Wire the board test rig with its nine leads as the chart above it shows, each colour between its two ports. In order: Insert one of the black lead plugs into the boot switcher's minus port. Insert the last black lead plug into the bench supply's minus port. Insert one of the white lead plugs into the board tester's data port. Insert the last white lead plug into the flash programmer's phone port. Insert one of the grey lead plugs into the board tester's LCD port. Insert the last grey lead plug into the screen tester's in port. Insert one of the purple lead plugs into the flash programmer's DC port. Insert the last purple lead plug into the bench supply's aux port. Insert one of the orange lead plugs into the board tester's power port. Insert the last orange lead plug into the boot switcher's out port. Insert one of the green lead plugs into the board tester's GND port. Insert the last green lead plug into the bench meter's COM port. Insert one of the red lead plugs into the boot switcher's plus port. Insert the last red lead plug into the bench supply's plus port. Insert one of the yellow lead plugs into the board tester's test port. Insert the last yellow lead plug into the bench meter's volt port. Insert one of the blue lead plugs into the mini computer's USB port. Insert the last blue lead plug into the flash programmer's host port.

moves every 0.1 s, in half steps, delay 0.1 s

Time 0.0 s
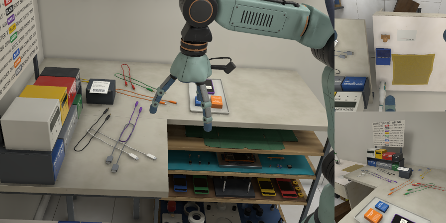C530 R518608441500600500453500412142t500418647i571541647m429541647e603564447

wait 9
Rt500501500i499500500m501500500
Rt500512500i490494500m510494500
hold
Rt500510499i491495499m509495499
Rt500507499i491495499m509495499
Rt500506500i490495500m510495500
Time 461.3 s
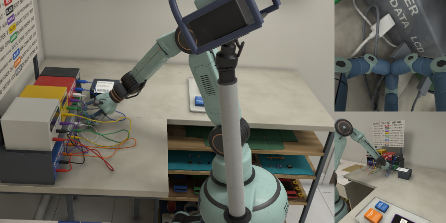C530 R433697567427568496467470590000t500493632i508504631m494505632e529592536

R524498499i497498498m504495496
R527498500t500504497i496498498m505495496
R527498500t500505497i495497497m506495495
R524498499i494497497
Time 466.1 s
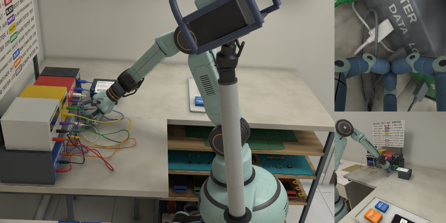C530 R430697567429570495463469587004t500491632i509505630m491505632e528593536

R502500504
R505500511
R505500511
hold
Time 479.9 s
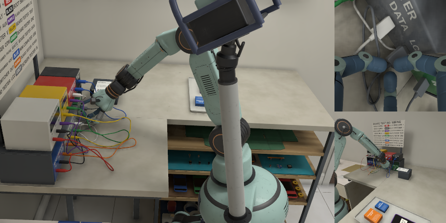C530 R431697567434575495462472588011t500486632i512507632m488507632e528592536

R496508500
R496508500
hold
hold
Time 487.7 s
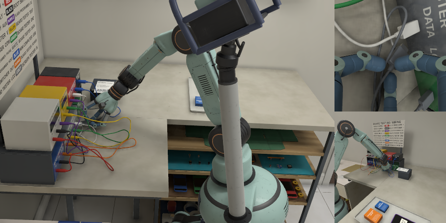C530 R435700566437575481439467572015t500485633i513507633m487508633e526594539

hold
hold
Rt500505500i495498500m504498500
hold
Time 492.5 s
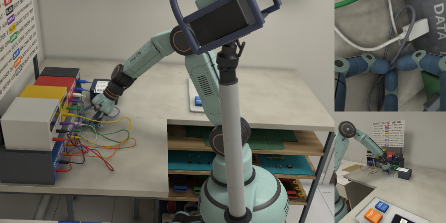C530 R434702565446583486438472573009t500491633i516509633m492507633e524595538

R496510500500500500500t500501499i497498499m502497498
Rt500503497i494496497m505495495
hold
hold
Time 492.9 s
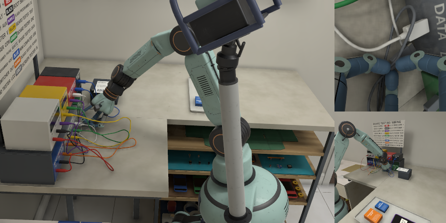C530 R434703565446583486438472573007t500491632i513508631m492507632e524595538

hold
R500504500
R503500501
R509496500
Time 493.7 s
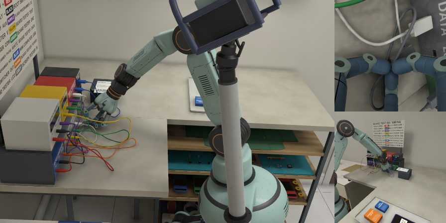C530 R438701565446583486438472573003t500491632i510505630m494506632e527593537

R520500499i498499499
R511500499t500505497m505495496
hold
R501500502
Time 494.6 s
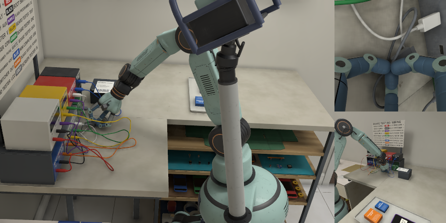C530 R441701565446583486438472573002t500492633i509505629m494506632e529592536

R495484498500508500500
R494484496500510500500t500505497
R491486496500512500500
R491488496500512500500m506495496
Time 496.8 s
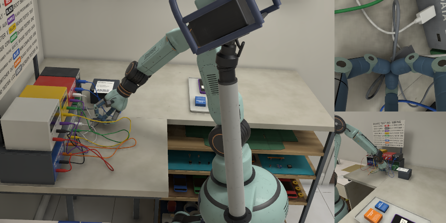C530 R447696565445583492447472580001t500492633i509505630m494506633e537588531

R513502512492502502500
R504504518488502504500
R500504522488502504500
R498504523489502505500
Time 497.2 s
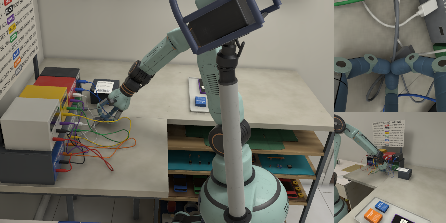C530 R449697568443581488448476582001t500492633i509505630m494506633e536589534

R493504521491500504500t500505497i499500499m505495496
R488502517493500504500m506494496
R480500510495502503500t500506496i498499499m506494495
R476500501m507494495
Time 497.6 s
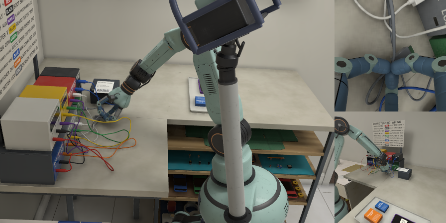C530 R447697572441579483449480584001t500492633i508505630m494506633e532591538

R473500500
R473500500
R473500500
R475500499
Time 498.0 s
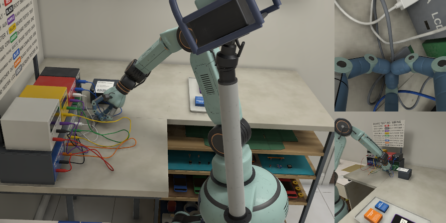C530 R441697572440578483450480584001t500492633i508505630m494506633e529593539

R474500497
R478500496
R485500492
R493500486
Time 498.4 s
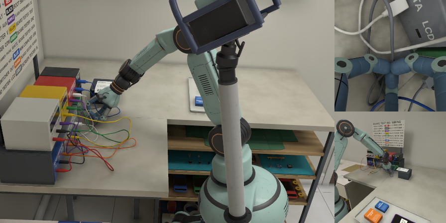C530 R436697571440578483450480584001t500492633i508505630m494506634e527594539

R496500482
R498498483
R499498489
Rt500505496m506494495
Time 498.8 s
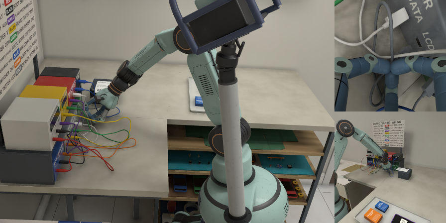C530 R436697567440578483450480584001t500493633i508505630m494506634e528593538

Rt500506496
Rm507493494
hold
R497502499499500507500
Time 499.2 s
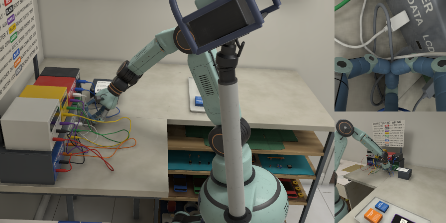C530 R435697567440578483450480584001t500493634i508505630m494506634e528593538

R493504499501500515500
R494504501502500517500
R494502501502502517500
R496502502501502511500
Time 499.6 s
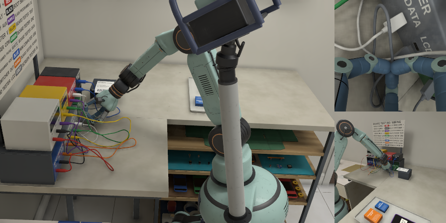C530 R434698567433572484452475584001t500493634i508505630m494506634e527593539

hold
R500500500
hold
Ri497499498
R496496497496500502500m508493494
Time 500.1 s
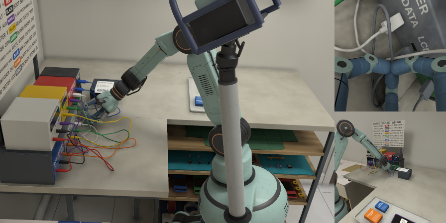C530 R434698567430570484454473585001t500493634i508505630m494506634e527594539

R496494496494498501500
R495498498t500507495
R494502501i497498498
R492504502
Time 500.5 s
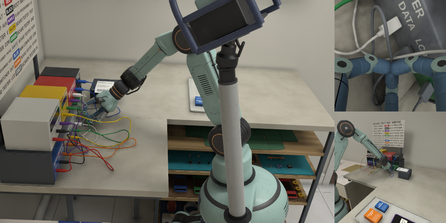C530 R433697567430569482453475585001t500493634i508504630m494506634e526594540

R492504502t500506496i498499499m507493494
R492504502t500505496i499500499m506494495
R493502499
R493498499
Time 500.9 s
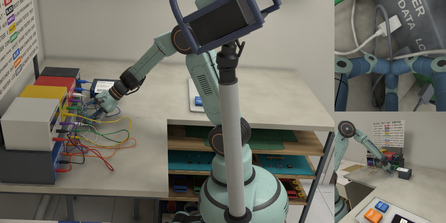C530 R432698567430569482453475585001t500492633i508504630m494506634e526595540

R492496497t500506497
hold
hold
hold
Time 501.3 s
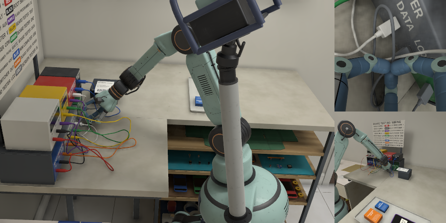C530 R432698567430569482453475585001t500492634i508505630m493505634e526594540

R487500500
R479500499
R475500499
R473500500
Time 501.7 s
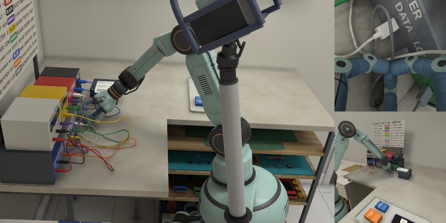C530 R430698567431570482453475585002t500491634i507504630m491504633e525595540

hold
R480500501t500508496
Ri499499500m510497495
Rt500509495i498499499m511496494
hold
R479498499
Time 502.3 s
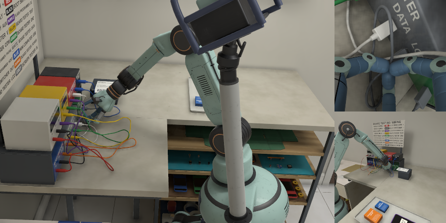C530 R430698567431570482453475585002t500490634i506504629m491503633e525595540

R477496498t500510494i498499498m512496493
Rt500511494i497498498m513495492
hold
R484506499t500511493i497497497m514494491
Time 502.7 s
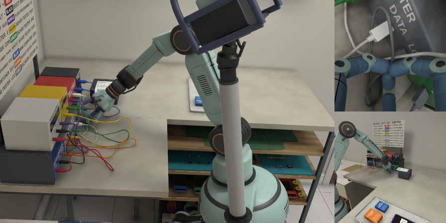C530 R429697567430569482453475585001t500490633i505504629m491503633e525595540

R485510501
Rt500512493i495497496m515493490
R484506499
R484502499t500513492i494496495m516492489
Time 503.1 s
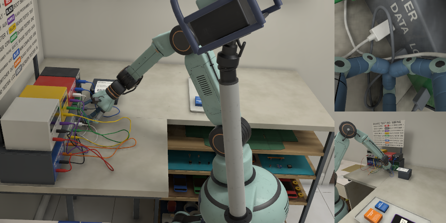C530 R429698567430569482453475585001t500491633i505504628m491503633e524596541

R483500497t500514492m517492488
hold
Rt500515491i493495494m518491487
Rt500515490i492495493m519491486
hold
Rt500516489i491494492m520490484
R483500497
R480498496t500517489i490493491m521489483
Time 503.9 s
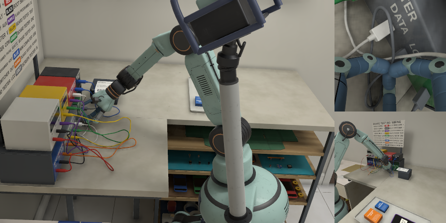C530 R429697567430569482453475585000t500491633i504504628m491503633e524595540

R480498496
Rt500518488i489493490m523489482
R481506498t500518487i489493489m523489481
R480510501t500519487i489492488m524488480
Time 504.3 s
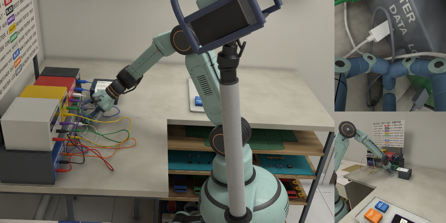C530 R429697567430570482453475585000t500491633i504504629m491503633e524595540

hold
Rt500519486i487492487m524488478
R481502498
R481500498t500520485i486491486m525487477
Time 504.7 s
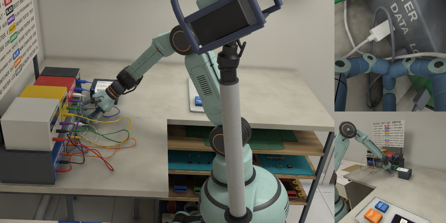C530 R429698567430569482453475585000t500491633i504503629m491503633e524596541

hold
Rt500521484i486490484m526486475
hold
R481502498t500522483i485490483m527486474
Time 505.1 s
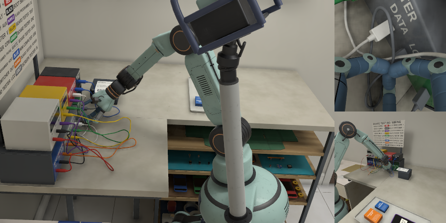C530 R429697567430569482453475585000t500491633i504503628m491503633e524595540

R483502497
R490502498t500516488i490493489m521490482
R499502498t500504496i500499499m508497494
R499502498t500495499i508503503m497503499
Rt500493500i508504504m495504500
R502502499t500493501i507503504
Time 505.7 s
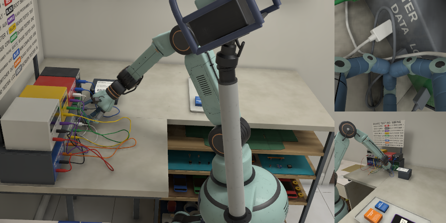C530 R429697567430569482453475585004t500489632i507504629m491505631e525595540

R504500500t500496501i507503504m496503501
R504496500t500499500i506503504m499501500
R506490499t500501500i506503504
R513484500i501501501
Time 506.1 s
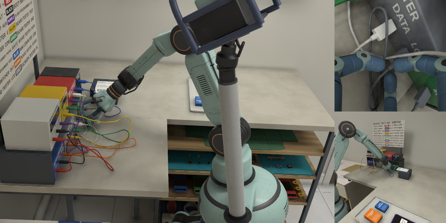C530 R430697567430569482453475585016t500484633i514508633m486508632e526594540

R516482501i499500499
R518482500i498499499
R515484499
R509492500
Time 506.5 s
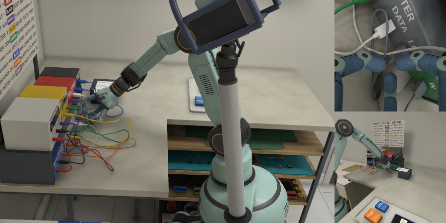C530 R434693567430569482453475585015t500485633i514508633m486508632e530592538

hold
R500500500
hold
R502498499t500494500i505503500m495502500
R509496500t500492500i507504500m494503500
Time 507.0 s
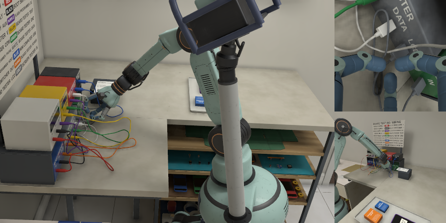C530 R435692567430569482453475585015t500485633i513508633m486508632e530592537

R518492500
R521488494
R521486483
R521486470
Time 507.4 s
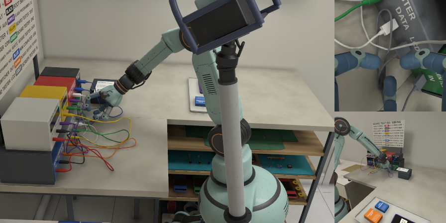C530 R438690566430569482453475585029t500477633i520511633m481511632e534590535

R522484460
R526478453
R532470453
R540456464
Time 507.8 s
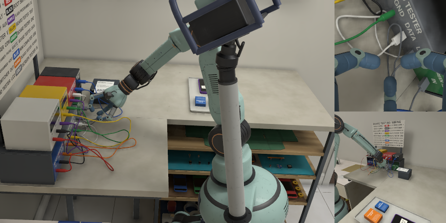C530 R444686557430569482453475585030t500477633i520512633m481511632e543586527

R547446477
R551438490
R551436499
R540446500
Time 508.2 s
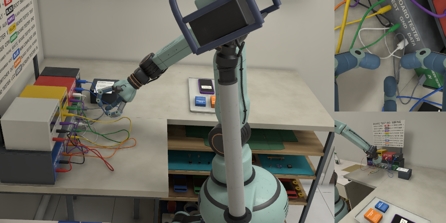C530 R454673553430569482454475585030t500477633i520512633m481511632e557583517

R529456504499498503500
R515450521501496511500
R498442541500494518500
R477444561502492526500
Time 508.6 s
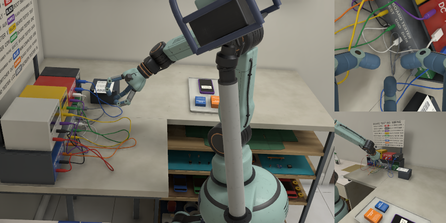C530 R460661556427565481453472584030t500477633i520512633m481511632e560582512

R466452575502492530500
R492450573503492532500
R530446559504494534500
R552452537504496530500
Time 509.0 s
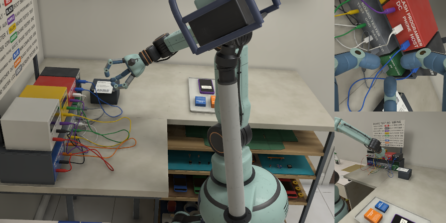C530 R457649570415548477456461581030t500477633i520512633m481511632e552583517

R557464521502496521500
R547476513501498515500
R533484508501498511500
R517492503
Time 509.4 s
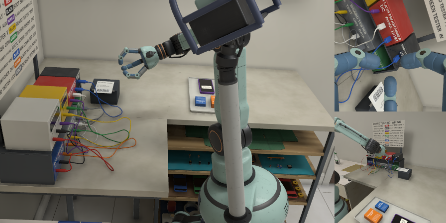C530 R468642575410535475460453579030t500477633i520512633m481511632e552583515

hold
hold
hold
hold
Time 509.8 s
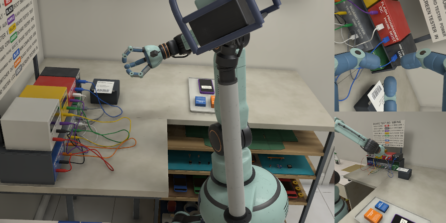C530 R469641575409534475460453579030t500477633i520512633m481511632e552583515

hold
hold
hold
hold
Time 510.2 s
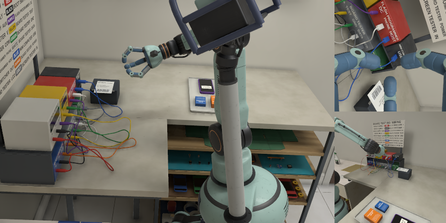C530 R469641575409534475460453579030t500477633i520512633m481511632e552583515

hold
hold
hold
hold
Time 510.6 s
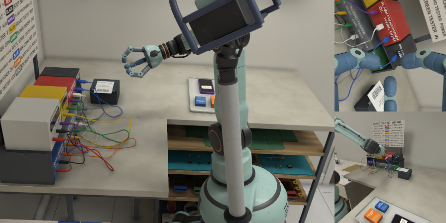C530 R469641575409534475460453579030t500477633i520512633m481511632e552583515

done
